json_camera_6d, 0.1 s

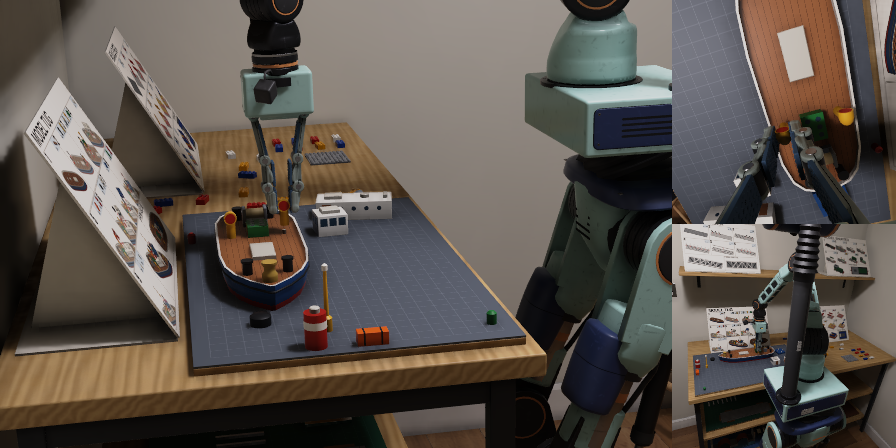R -75 -38 1593, 4 96 28, -99 8 -12, 16. Base. Camera 1321, -4 -96 -28
{"arm": {"position": [-0.075, -0.038, 1.593], "rotation": [0.138, 0.270, -0.953, -0.989, 0.079, -0.121], "gripper": 0.016}, "base": [0.000, 0.000, 0.000]}

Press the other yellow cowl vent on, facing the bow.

{"arm": {"position": [-0.075, -0.036, 1.594], "rotation": [0.139, 0.274, -0.952, -0.989, 0.079, -0.122], "gripper": 0.000}, "base": [0.000, 0.000, 0.000]}
